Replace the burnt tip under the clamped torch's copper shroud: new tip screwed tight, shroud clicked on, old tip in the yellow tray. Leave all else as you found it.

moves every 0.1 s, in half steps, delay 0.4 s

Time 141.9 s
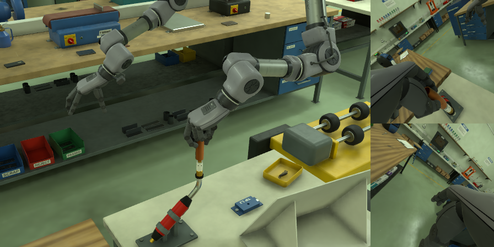C529 R415666576484599500407485467096t515488623i526605624m505606625r484606622l460602603e488584644 L511652501495600507597503523016t515470624i522440625m505440625r488457556l472460551e602608550

L500502500
hold
hold
L500516500t503473490i499514495m500511495
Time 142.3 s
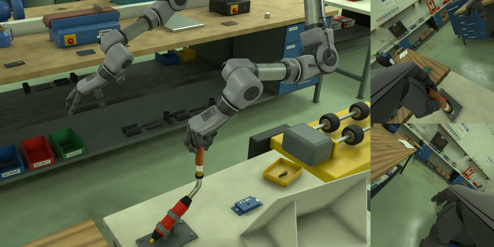C529 R415666575485599500407485467096t515488623i526605624m505606625r484606622l460602603e488584644 L511656500495600507597503523016t515470624i522440625m505440625r488457556l472460551e601609551

L500532500t505459480i498521491m500518491l500500501
L501534502t506456476i498523489m500520489
L501528502t507455475i498525488m500522488
L500522500
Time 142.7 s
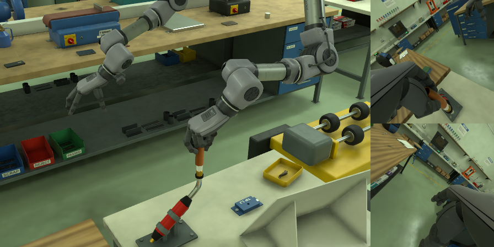C529 R415666575485599500407485467096t515488623i526605624m505606625r484606622l460602603e488584644 L511656501495600507597503523016t515470624i522440625m505440625r488457556l472460551e601609551

L500518500m500523488l500500499
L500516500
L500514500
L501514502
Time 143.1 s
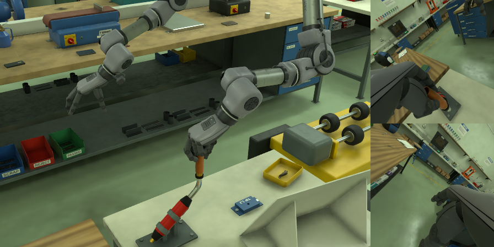C529 R415666576485599500407485467096t515488623i526605624m505606625r484606622l460602603e488584644 L511664501495600507597503523014t513469624i522440625m505439625r488457556l472460552e599611553

L502518504
L502522504
L502524504i498524489
hold
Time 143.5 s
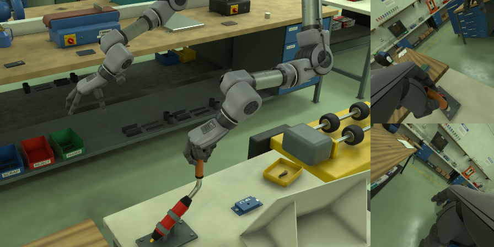C529 R415666575485599500407485467096t515488623i526605624m505606625r484606622l460602603e488583644 L511665501495600507597504523014t513469624i522440625m505439625r488457556l472460551e598611554

L504522503
hold
hold
L503512501
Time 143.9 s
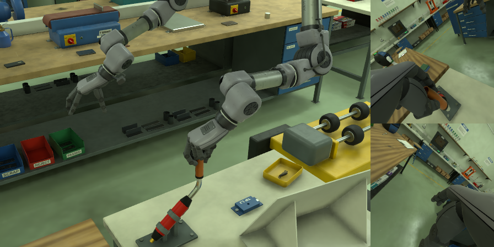C529 R415666575485599500407485467096t515488623i526605624m505606625r484606622l460602603e488583644 L510666501495600506597504523014t514470624i521442625m505441624r488457556l472460551e598611554

L501506502
L500500500
L500496500
hold
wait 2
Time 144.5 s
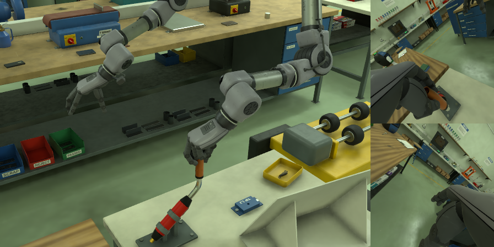C529 R415666575485599500407485467096t515488623i526605624m505606625r484606622l460602603e488584644 L511666501495600506597503523014t513470624i521442625m505441625r488457556l472460551e598611554

hold
L500500500t504475491i499512495m500512494
L500502500500498500500t500501500i500501500m500501500
Li500499500m500499500
L500502500500502500500
Lt500499500i500499500m500499500
Lt500500499i500499500m500499500
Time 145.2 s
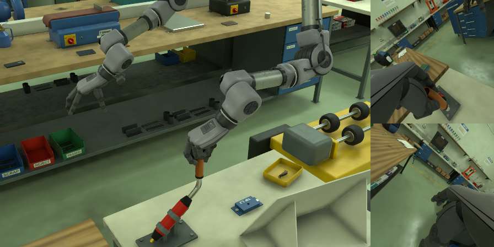C529 R415666575485599500407485467096t515488623i526605624m505606625r484606622l460602603e488584644 L511665501495600507597504524016t513471624i522441625m505440625r488457556l472460551e598611554

Lt500503500i500495500m500495500
Lt501506500i501490500m500490500r500502505l500501504
Lt502508500i501488500m500488500r500501505
L500498500t502509500i501488500m500489500r500501505l500501504
L500484500t501509500i501489500m500490500r500501505l500501504
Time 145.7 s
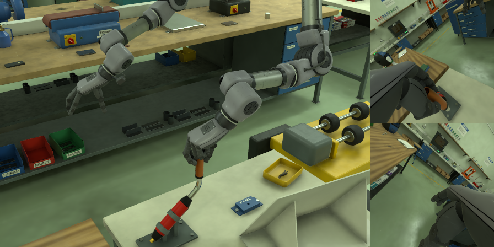C529 R415666575485599500407485467096t515488623i526605624m505606625r484606622l460602603e488584644 L511665501495600507597504523020t513473624i522439625m505438625r488457556l472460551e598611554

L500466500t500510500i501489500m500490500r500501505l500501504
L500448500l500501504
L502436504499500498500l500501502
L512430525496500497500r500500501l500501501
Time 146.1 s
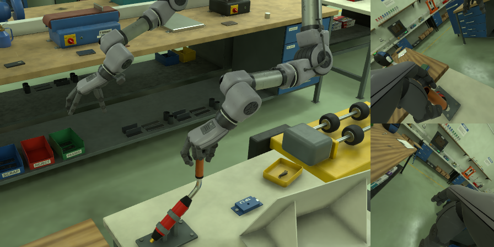C529 R415666575485599500407485467096t515488623i526605624m505606625r484606622l460602603e488584644 L511665501495600507597504523040t515481624i523427625m505426625r488459561l472461554e598611554

L525434553495500496500
L534446575495500496500
L535464576495500496500
L529478564495500496500
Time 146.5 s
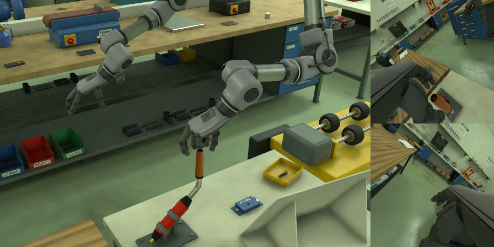C529 R415666575485599500407485467096t515488623i526605624m505606625r484606622l460602603e488584644 L511653501495600505597503523059t515490624i524416625m505416625r489460566l473462559e604609551

L519486547498500496500
L509494525
hold
hold
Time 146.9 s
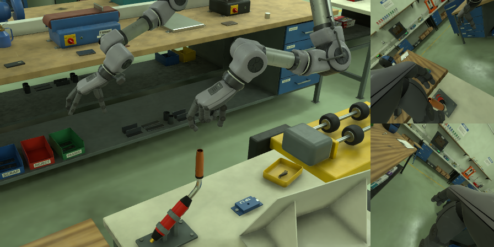C529 R415666576485599500407486467096t515488623i526605624m505606625r484606622l460602603e488583644 L518642517499600501597501523060t515491624i524416625m505416625r489460566l473463559e614610557

hold
hold
hold
hold
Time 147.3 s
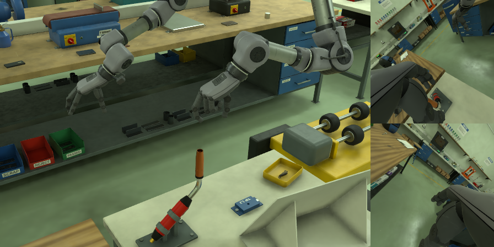C529 R415666576485599500407485467096t515488623i526605624m505606625r484606622l460602603e488584644 L520641521500600500597500523060t515491624i524416625m505416625r489460566l473463559e615611559

hold
hold
hold
hold
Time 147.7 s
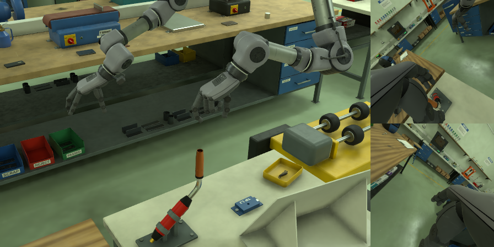C529 R415666575485599500407485467096t515488623i526605624m505606625r484606622l460602603e488584644 L520641521500600500597500523060t515491624i524416625m505416625r489460566l473463559e615611559

hold
hold
